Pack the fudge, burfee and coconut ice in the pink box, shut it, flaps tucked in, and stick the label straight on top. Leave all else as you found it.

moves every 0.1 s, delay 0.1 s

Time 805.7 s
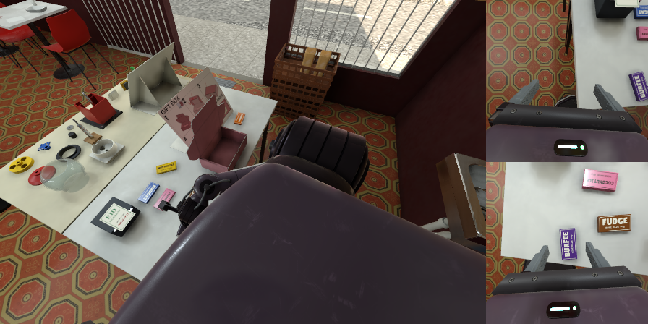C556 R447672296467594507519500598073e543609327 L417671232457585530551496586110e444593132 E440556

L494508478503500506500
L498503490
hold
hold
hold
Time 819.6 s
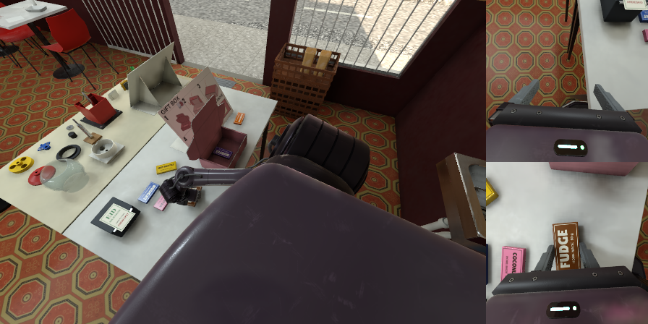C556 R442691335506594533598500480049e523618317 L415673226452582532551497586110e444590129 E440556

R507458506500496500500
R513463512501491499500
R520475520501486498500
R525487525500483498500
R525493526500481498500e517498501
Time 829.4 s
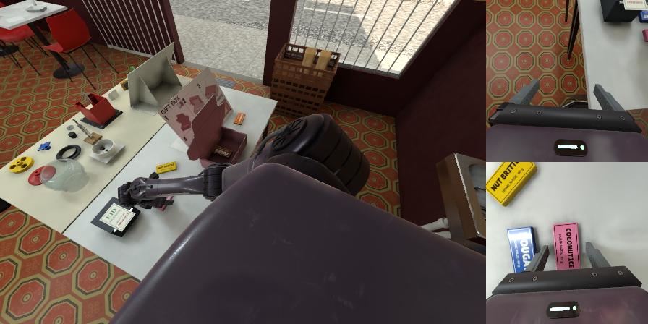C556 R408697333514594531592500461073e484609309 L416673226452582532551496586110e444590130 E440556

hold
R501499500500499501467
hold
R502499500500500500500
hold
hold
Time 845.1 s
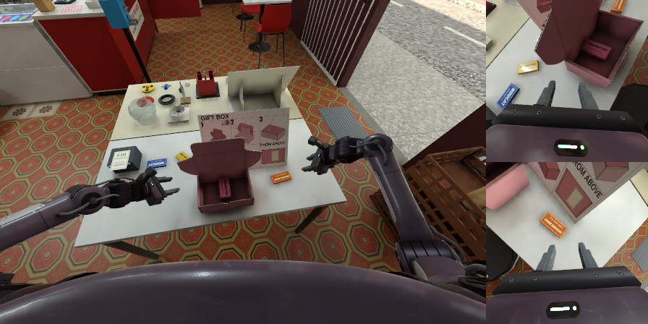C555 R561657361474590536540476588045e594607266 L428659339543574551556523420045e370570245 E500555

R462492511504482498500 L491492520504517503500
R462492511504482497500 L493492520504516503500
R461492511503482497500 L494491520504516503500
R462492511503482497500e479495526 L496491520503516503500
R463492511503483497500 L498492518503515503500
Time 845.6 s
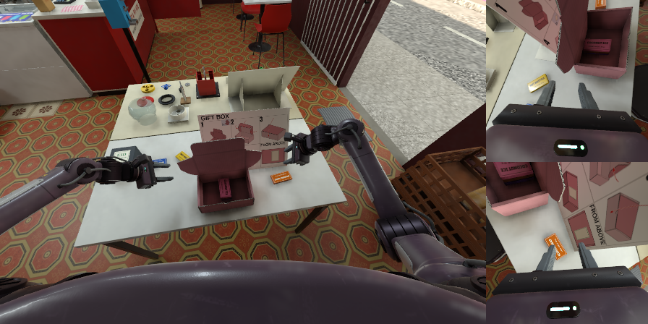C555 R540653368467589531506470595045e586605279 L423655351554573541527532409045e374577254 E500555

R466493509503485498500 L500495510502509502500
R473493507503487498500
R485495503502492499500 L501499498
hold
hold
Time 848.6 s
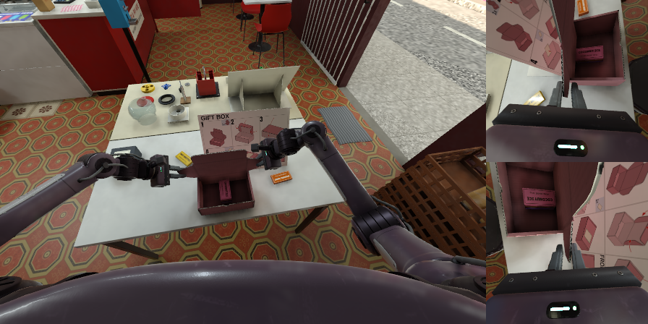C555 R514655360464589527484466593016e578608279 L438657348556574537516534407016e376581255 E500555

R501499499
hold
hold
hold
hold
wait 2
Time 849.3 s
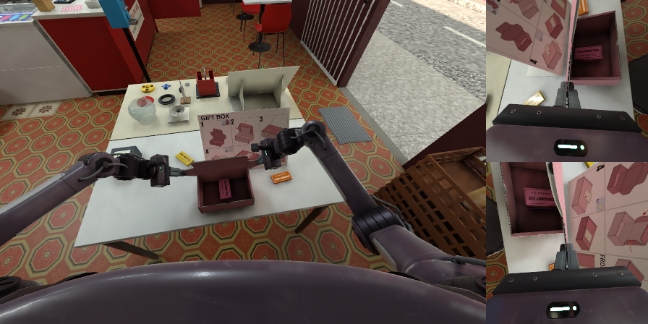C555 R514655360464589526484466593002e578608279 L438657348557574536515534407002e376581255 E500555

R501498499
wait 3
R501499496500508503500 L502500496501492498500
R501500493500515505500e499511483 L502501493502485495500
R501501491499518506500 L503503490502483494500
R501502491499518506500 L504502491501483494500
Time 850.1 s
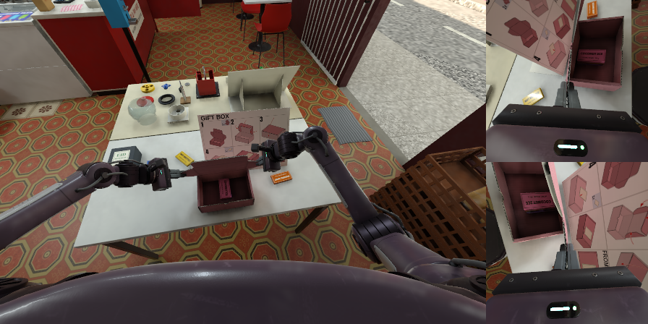C555 R514655358464587532503466594002e578612273 L439658346554570548534534412002e374579249 E500555

R500502492499518507500 L504503492501483494500
R500503493499518507500 L505503493501482494500
R499502493499518506500 L505502493501482494500
R499501492499517506500 L505502493501483494500
R498501492499518506500 L506502493502483494500
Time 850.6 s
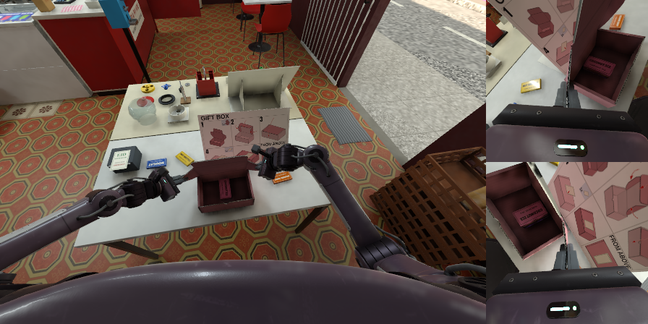C555 R513657355466584543538470588002e579617261 L441659343543563565565529430002e373580242 E500555

R497502492499518507500 L506502494502483494500e505511493
R497502492499517507500 L507502494502483494500
R497502493500517507500 L507502495502483494500
R496502493500517507500 L507502495502483494500
R496501493500517507500 L508502495503483494500
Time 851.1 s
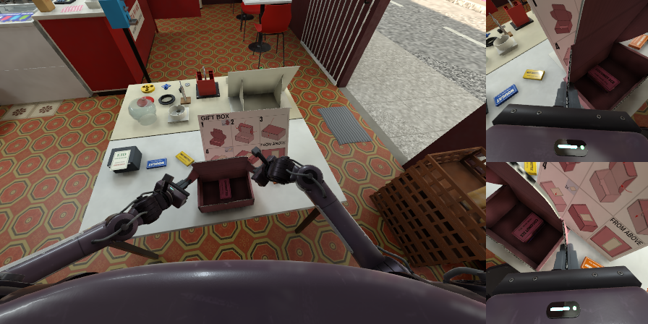C555 R511658351472580553568478570002e580619251 L444660341525556579587522456002e378588237 E500555

R495501494500517507500 L508503495503483494500
R495502494500518507500 L508503496503483494500
R494502494500518508500 L508503496503483494500
R494501495500517508500 L508503497504483494500
R494501495500517508500 L508503497504483493500
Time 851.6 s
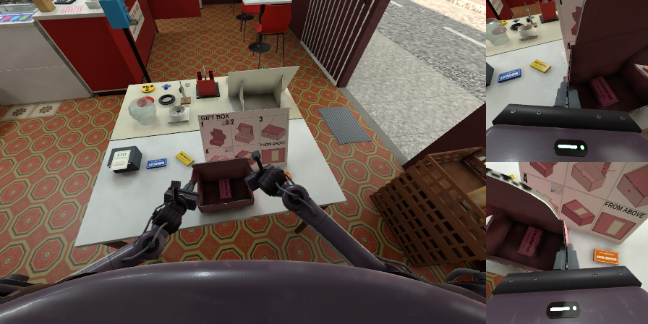C555 R508659348480576562589488543002e582619249 L448661339504550586599512488002e390603231 E500555

R494501495501517508500 L508503498504483493500
R493502496501517508500 L508504498505483493500
R493503496502516508500 L508505498506484494500
R496506494508510507500 L506508496511491497500
R500510490514503505500 L503510493516497501500
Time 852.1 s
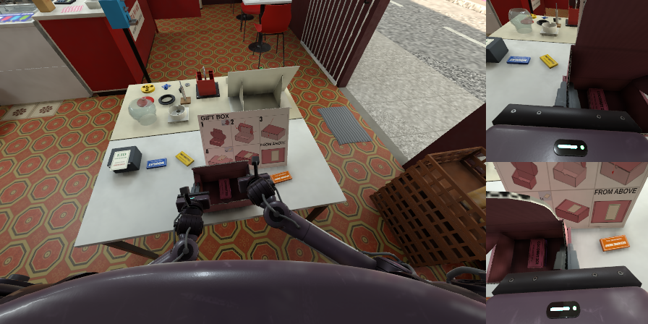C555 R505661347488571569598499517002e580619253 L451663338486544589599500516002e406615227 E500555

R501513488517500504500 L501513491518500503500
R502514489517500504500 L501513492518500504500e519509503
R502512492515500503500e499501495 L501512494516500503500e520509505
R501509495512500502500 L501510496513500502500e519508505
hold
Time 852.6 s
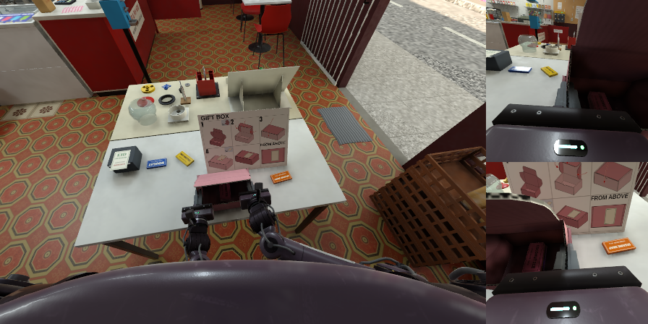C555 R505668342485547587599499517002e583618251 L452670335484514598599500516002e415619227 E500555

R501501498501500501500 L501501499502499501500
R500499499
hold
L500500500501500500500
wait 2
R499499498
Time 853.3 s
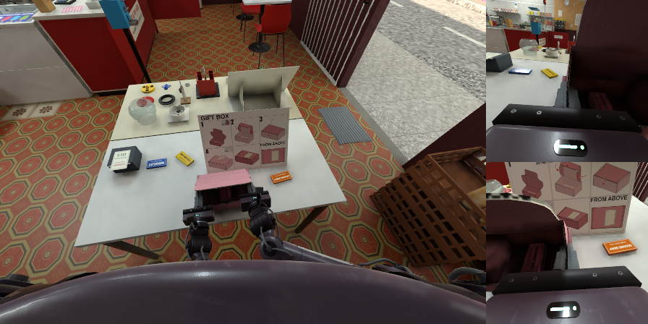C555 R505669342485544589599500517002e582619250 L452671335484511598599500517002e418620228 E500555

hold
hold
R500499498500500501516
hold
hold
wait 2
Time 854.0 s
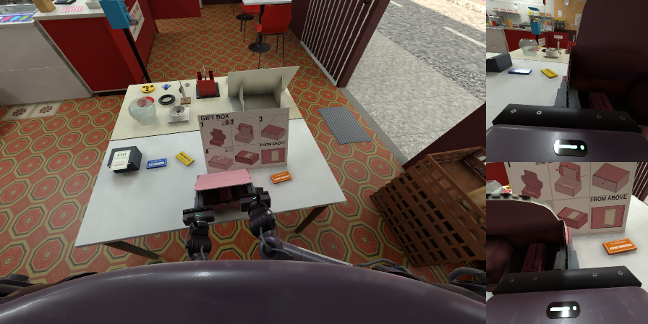C555 R505669342485544589599500516015e582619250 L452671335484511598599500516002e418620228 E500555

hold
R501499498
R503494488
R505489477500499499540
R506483475499496495540
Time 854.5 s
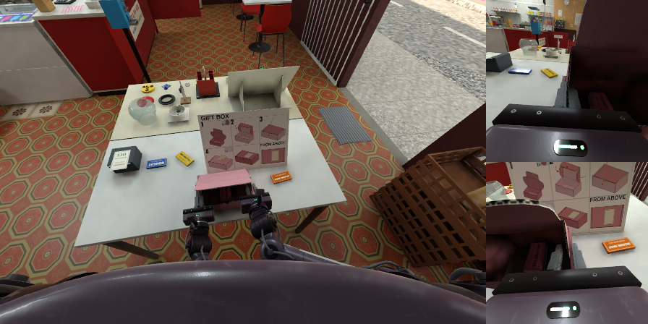C555 R506666337485544588599500517018e585618247 L452671335484511598599500516002e418620228 E500555

R505480480498492492540
R504479489497489489540
R503480494496487488540
R502480495496487487538
R501479493496487487500
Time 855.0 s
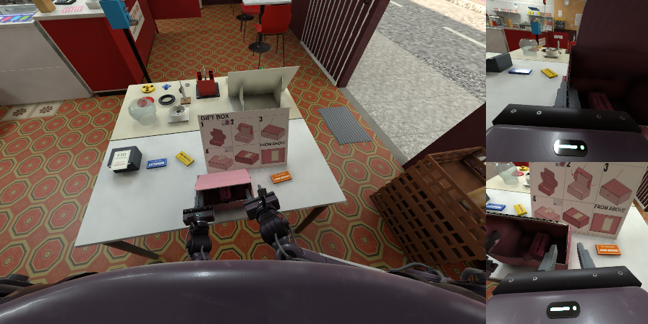C555 R508656330477554581591482537054e596611248 L452671335484511598599500516002e418620228 E500555

R500478492496487487500e516486512
R499478492497487487500e514487513
R498479493497488487500e510489512
R496479493496488486500e506492510
R493479494496487486500
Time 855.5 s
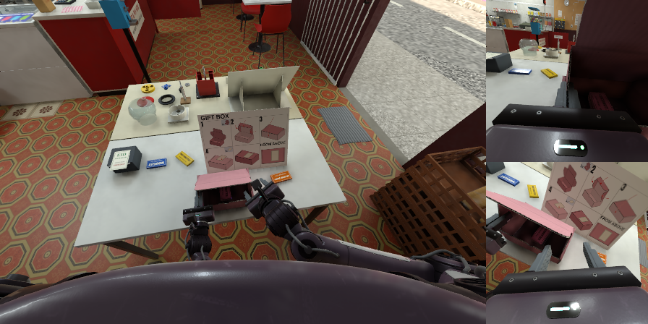C555 R508645327474564572575466557063e602606253 L452671335484511598599500516002e418620228 E500555

R491480495496487486500
R489480497497488487500
R487481499497488487500
R485484501497488486500
R483486503497488486500
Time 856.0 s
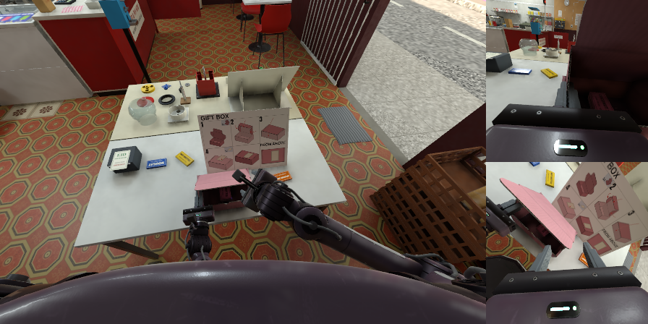C555 R502634326476575562548454575063e596611253 L452671335484511598599500516002e418620228 E500555

R481488506498487486500
R479490508498487486500
R477493512498487486500
R477496514498487486500
R477501515498487486500
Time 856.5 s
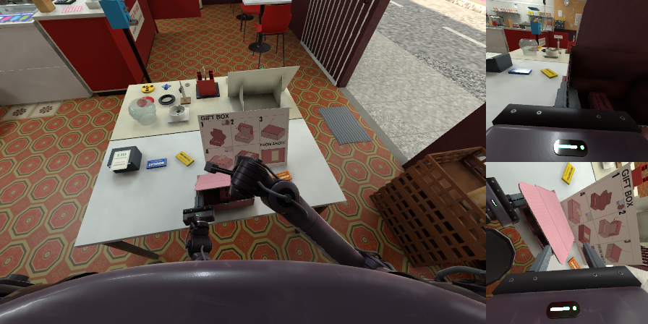C555 R491629331484583553514449585063e570621256 L452671335484511598599500516002e418620228 E500555

R478506516499488487500
R482511513500489489500
R488514507500491491500
R495514497500495495500
R501512489501498499500
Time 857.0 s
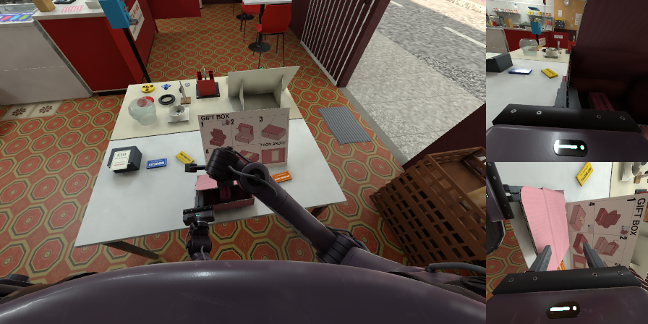C555 R481636337492587549486451586063e558619267 L452671334484511598599500517002e418620227 E500555

R503511486502500501500
R503511487503500501500
R502514490503500501500
R502517491503500501500
R501519493504500501500
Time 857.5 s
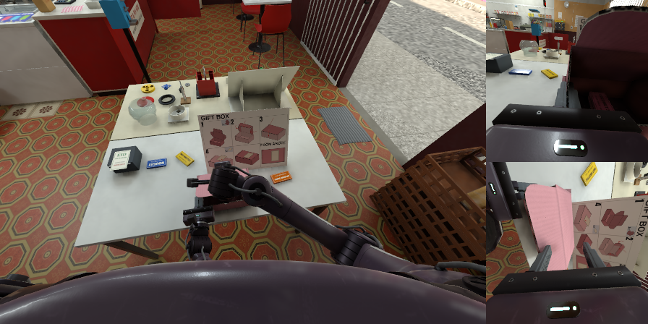C555 R482642332491584553486446583062e566618269 L452671334483510598599500517002e419620228 E500555

R501520495504500501500
R500520498504500501500
R500519501504500500500
R500517503503500500500
R499515505503500501500
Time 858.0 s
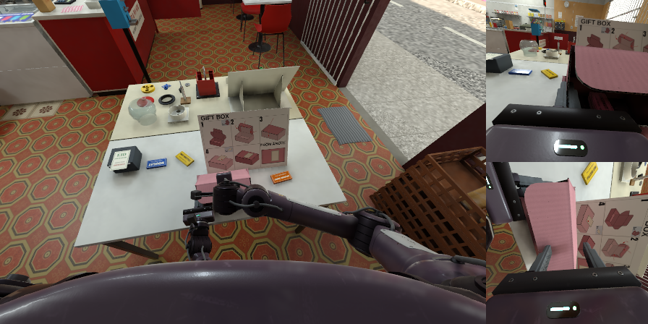C555 R482652332490579560487439578062e575609280 L452671334483510598599500517002e419620228 E500555

R499513505503499501500
R499509505
R500503500
R501495495499500500500
R502491493498500500500
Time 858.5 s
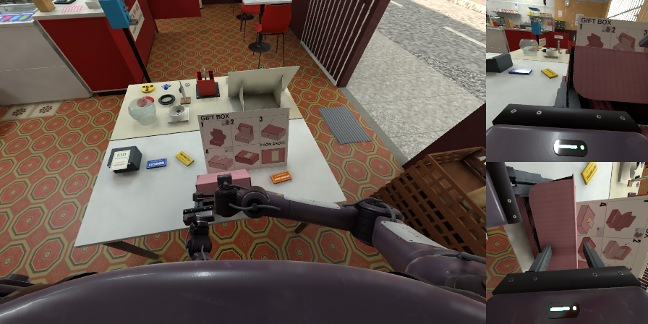C555 R482655333489578561487438577063e576607282 L452671335483511598599500517002e418620227 E500555

R502491494497500500500
R501494496
hold
hold
hold
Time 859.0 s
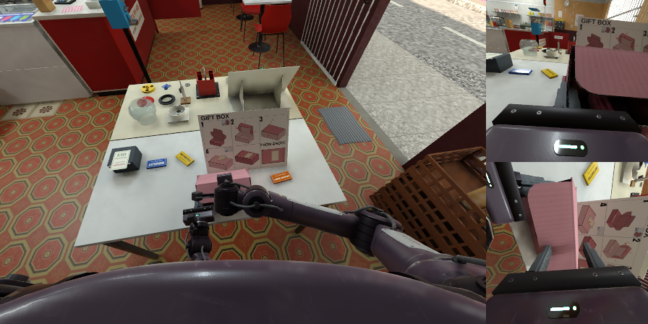C555 R482652332489580559487440579063e576610278 L452671335483511598599500517002e418620228 E500555

L501499499501500500516
hold
hold
hold
hold
L500499499
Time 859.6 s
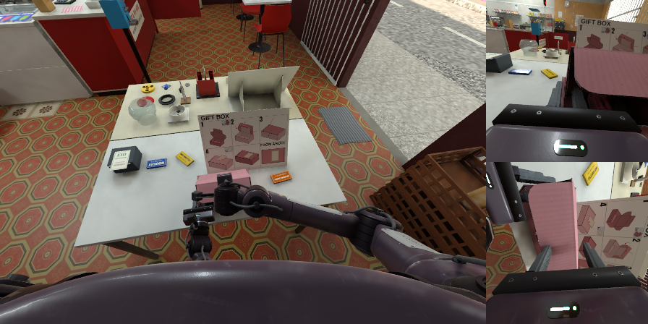C555 R482652332489580559487440579063e576610279 L452671335483510598599500517018e419620228 E500555

L501499492
L502498480
L502497472499502501482
L501495471498504502500
L497494480495507503500
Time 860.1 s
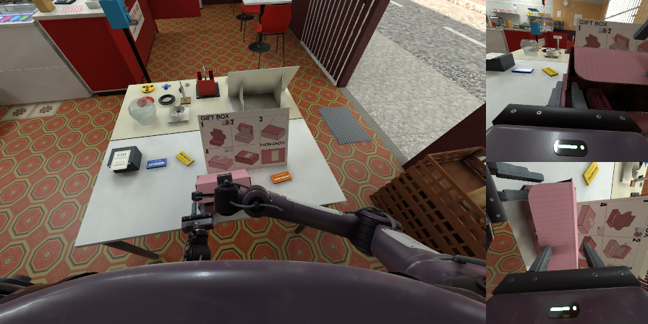C555 R482652332489580559487440579063e575610279 L453670326485511598599501515018e416619224 E500555

R501500500 L492493494492510505500
L488493504490512506500
L488493507490513507500
L489492508490514507500
L490491510489514507500
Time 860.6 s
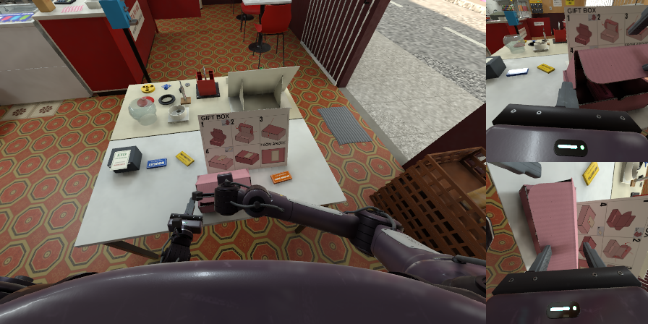C555 R482652332489580559487440579063e576610279 L447666326506529596599513490000e392604225 E500555

L492491513489514506500
L494492515490513506500
L496491517490513507500
L498491518489514507500
L499492519489514507500
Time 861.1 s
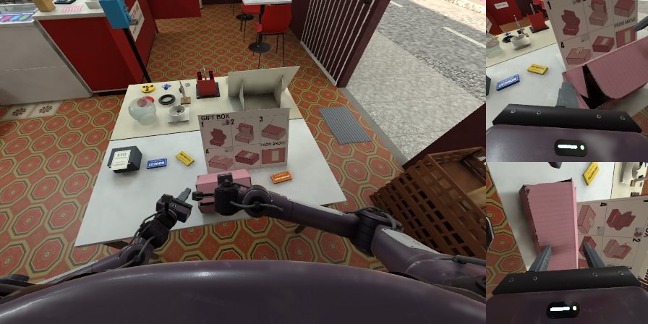C555 R483652332489580559487440579063e576610279 L444662333523547585591520465000e379590233 E500555

L500493519490513507500
L502493519490513507500
L504494519489514507500
L507495519489514508500
L509497519489514508500
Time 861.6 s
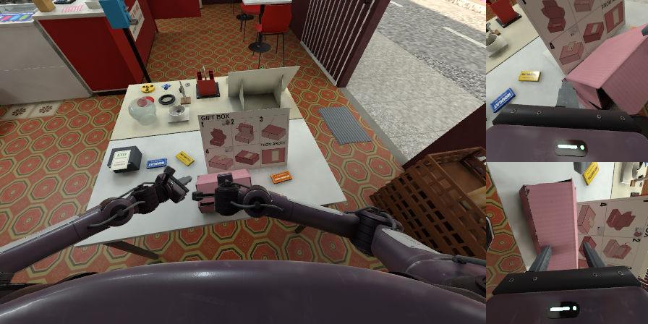C555 R483652332489580559487440579063e576610278 L445659346535568565574522437000e375582247 E500555

L511499518489514507500
L513499517490514507500
L516501516490514507500
L518504516489514508500
L520506515490514508500
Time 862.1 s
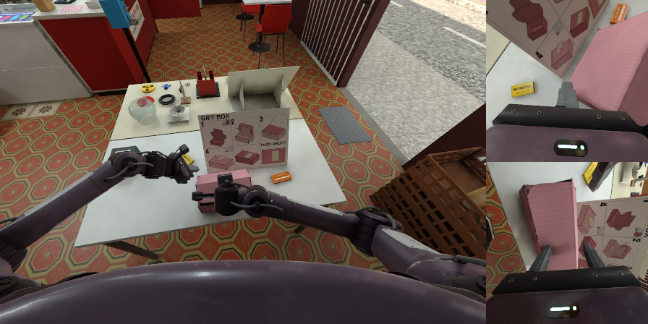C555 R483652331489580559487440579063e576610278 L452659356538583540552516416000e385590266 E500555

L523508515490514508500
L525511514490514508500
L527513515491514507500
L527515515491513507500
L526516515492513506500
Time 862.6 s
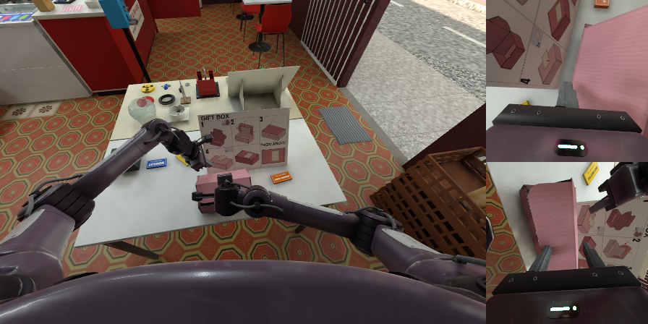C555 R482652331489580559487440579063e576610278 L464665364535592517529507404000e401592285 E500555

L519520511494510505500
L510526505497505503500
L503527499
L500523495500500501500
L500516491
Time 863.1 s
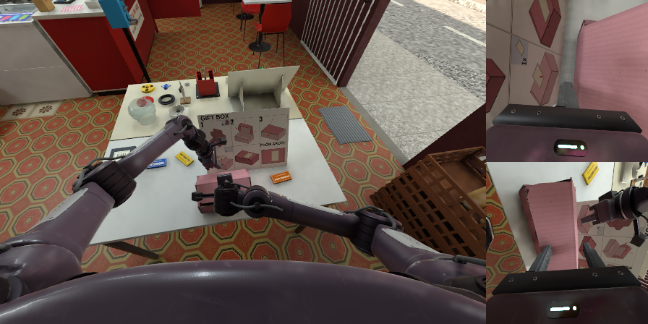C555 R482652331489580559487440579063e576610278 L471678367531595505516500401000e421590298 E500555

L502507489
L502502490
L501500494
hold
hold
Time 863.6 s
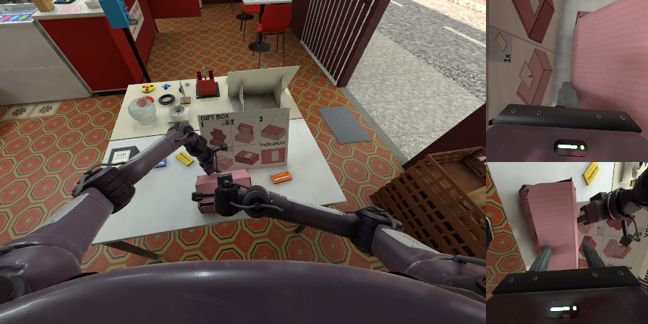C555 R482652331489580559487440579063e576610278 L471682364530595506516501401000e420592296 E500555

R500503501501501500500
R500507502503501500500
R499509504503500500500
R499510505503500501495
R499511505503500501500
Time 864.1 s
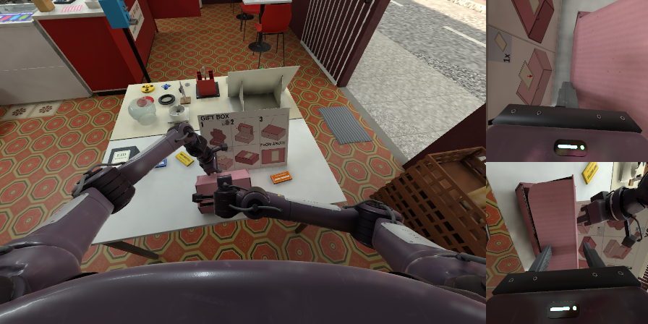C555 R482655332490578562487438577063e576607282 L471682364530595505516500401000e420592296 E500555

R500512505503500500490
R500512504503500500500
R500511503503500500497
R500510502
R501510501502500501500
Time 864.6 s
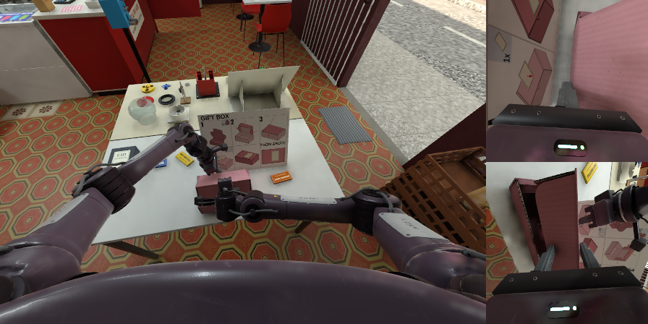C555 R482661335489575565488434574050e576603287 L471682364530595505516501401000e420592296 E500555

R501510498503500501500
R501510496504500500500
R500511495504500501500
R501512496504500501500
R501512497504500500500
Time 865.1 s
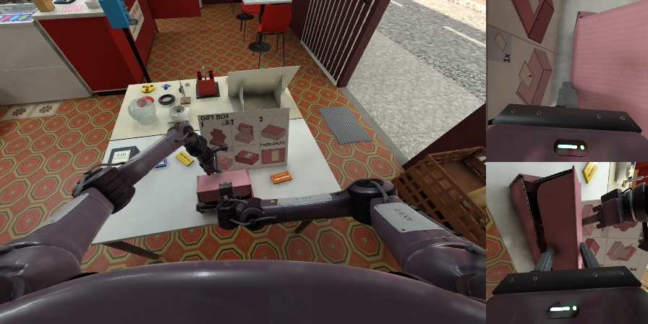C555 R482667333488571570489429570050e574598293 L471682364530595505516500401000e420592296 E500555

R501511498503500500500
R501510499
R500508499499500500500
R500504497493500499500
R500500495487500498500
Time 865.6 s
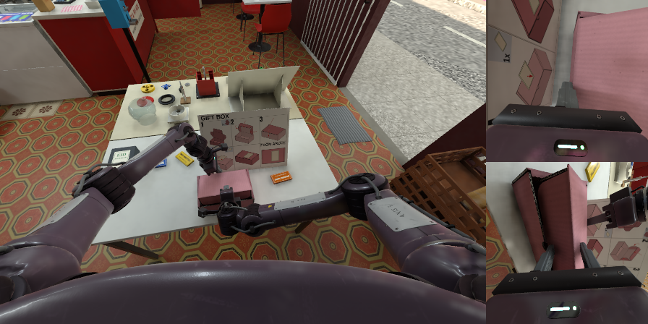C555 R482672332489571569488430570050e572599293 L471682364530595505516500401000e420592296 E500555

R500498495484500498500
R501500494482500497509
R502505493482500497500
R503510490482500497515
R503511490484500497500
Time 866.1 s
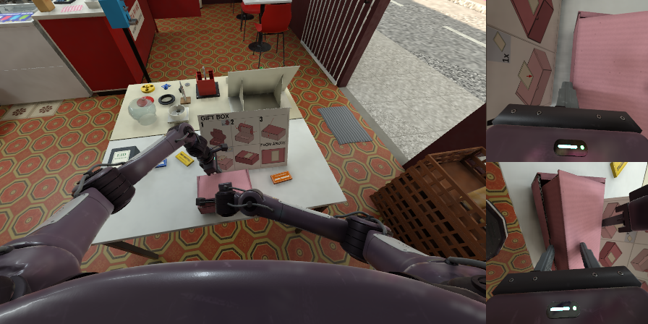C555 R482673330492589546486454587053e571613275 L471682364530595505516500401000e420593296 E500555

R503512492486500498500
R502512494490500498500
R502512496494500499500
R501510497497500500500
R501508498
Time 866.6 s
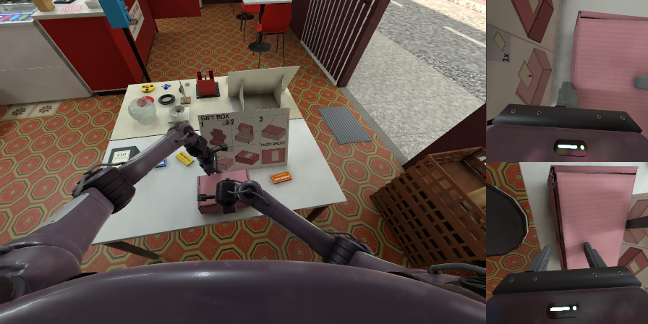C555 R483679326495596527484472595065e560620264 L472682364530595505516500401000e421592296 E500555

R500504499
hold
hold
R501487499 L500486501
R500475499500500500460 L498473503500500500530
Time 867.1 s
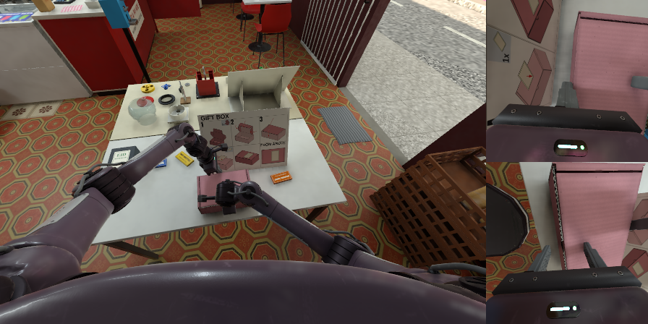C555 R483680326495596527484472595065e560620264 L471681364530595505516500401000e420592296 E500555

R498471501504499502460 L491466503502500498500
R498475501508498505460 L481469502504500496500
R496483503511497507500 L467481502507500494500
R495492504513496509500 L456493501510500492500
R496496507515495511460 L450499500512500492500e458498468
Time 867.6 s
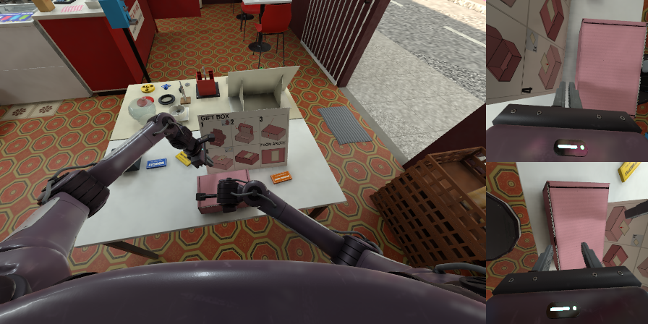C555 R481668328485590541484456589041e570617268 L457668366538591515517509402020e403590289 E500555

R498495510514495511460 L449501499513500494500
R502493516513496512500 L449502498513500496500
R505491523512496514500 L449502498514500498500
R511490534507497514500 L449502497514500500500
R514491540500497513500 L449503497514500501500
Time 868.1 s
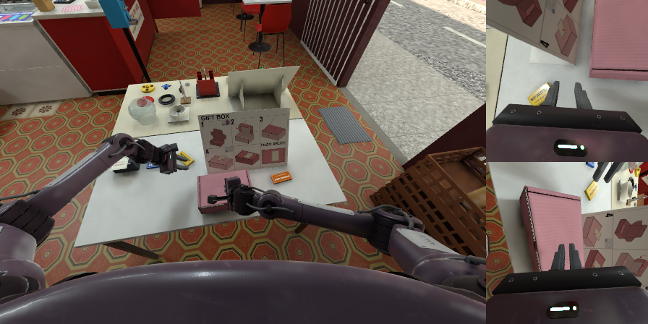C555 R482665337464574557489436576001e585607277 L432669366544583535518530406030e388588274 E500555

R514496537491498509500 L449503497514499503500
R513500529485498505500e493495514 L447503496514497505500
R511502519483498502500e487493519 L447503496514497507500
R510503511482498500500 L447502495514496508500
R509502506481497499500 L448502495514494509500
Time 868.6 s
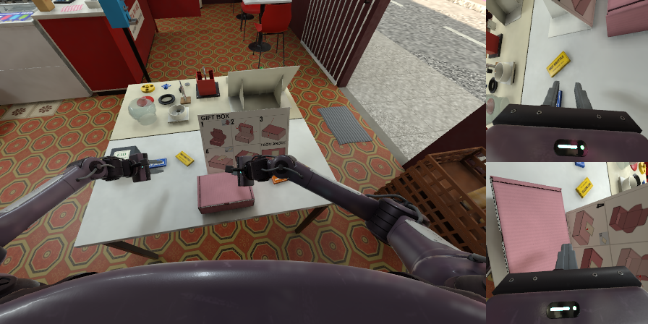C555 R489664353454579539494453588000e585603282 L402671365535574557516555418030e378583259 E500555

R509502504481497498500 L449502495514493510500
R508502503482497497500 L452502495514493511500
R507501501482496497500 L454503495513492511500
R507500500482496497500 L456503495512491511500
R507499498484496497500 L458504495512490510500
